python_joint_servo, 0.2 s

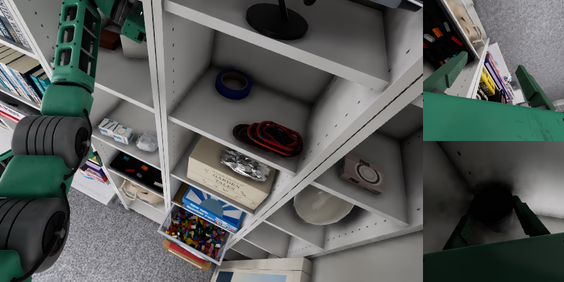R joints -28 58 20 38 -19 -131 -64, 671 -125 1496, 37 -82 -45, -91 -41 0, 73. L joints -14 -18 28 79 35 -108 100, 378 139 973, 0 0 -100, -78 63 0, 104. Torso joints 582. Base. Camera 156 -420 1857, 57 14 -81, 41 -90 14
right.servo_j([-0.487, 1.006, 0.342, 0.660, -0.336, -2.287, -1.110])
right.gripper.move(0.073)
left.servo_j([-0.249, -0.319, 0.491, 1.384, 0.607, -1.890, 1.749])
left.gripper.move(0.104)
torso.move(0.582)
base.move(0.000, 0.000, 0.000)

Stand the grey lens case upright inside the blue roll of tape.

right.servo_j([-0.512, 0.870, 0.424, 0.783, -0.338, -2.291, -1.186])
right.gripper.move(0.064)
left.servo_j([-0.249, -0.321, 0.491, 1.386, 0.607, -1.890, 1.749])
